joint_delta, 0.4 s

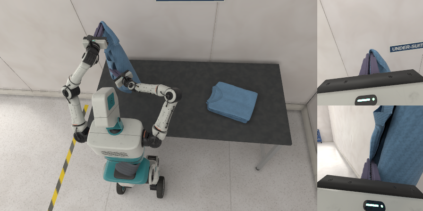R joints 141 24 -119 114 19 -23 -61, 513 115 1237, 64 76 -15, 76 -64 0, 3. L joints 146 7 -68 53 -125 83 42, 531 75 1619, 100 -1 -4, -1 -100 0, 4. Torso joints 314. Base. Camera -527 -461 2553, 50 14 -86, 11 -99 -9

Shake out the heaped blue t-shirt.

R516517493515500516492503 L499501502501499505517501
